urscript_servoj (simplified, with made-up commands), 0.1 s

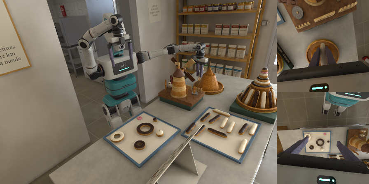R joints 158 10 -137 57 -23 111 -149, 416 -146 466, 0 0 -100, 0 100 0, 128. L joints 105 60 -94 56 -91 102 -94, 506 550 165, 0 3 -100, -100 0 0, 24. Torso joints 375. Base. Camera 1412 -676 822, -75 47 -47, 57 81 -11
right: servoj([2.7632, 0.1679, -2.3847, 0.9989, -0.4030, 1.9378, -2.6022])
right: rq_move(0)
left: servoj([1.8349, 1.0553, -1.6403, 0.9860, -1.5818, 1.7742, -1.6457])
left: rq_move(207)
set_torso([0.375])
set_base([0.000, 0.000, 0.0000])

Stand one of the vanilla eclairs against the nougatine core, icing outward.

left: servoj([1.7635, 1.1408, -1.6609, 1.1393, -1.6368, 1.6593, -1.7730])
left: rq_move(214)
set_base([0.000, 0.000, -0.0001])
